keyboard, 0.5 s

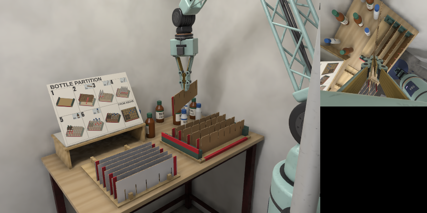R 119 310 1262, 2 100 0, 90 -2 -44, 2. Camera 620, -1 31 95, 100 4 0

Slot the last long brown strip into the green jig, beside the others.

> d31 f45 w67 i1 e23 x2
